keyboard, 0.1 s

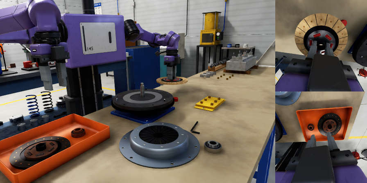R -258 138 599, 0 100 0, -53 0 -85, 40. L 187 249 1145, 0 100 1, -64 0 -77, 30. Base. Camera 361, -1 28 96, 100 5 0

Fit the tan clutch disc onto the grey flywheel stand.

L> a9 r13 s22 x30
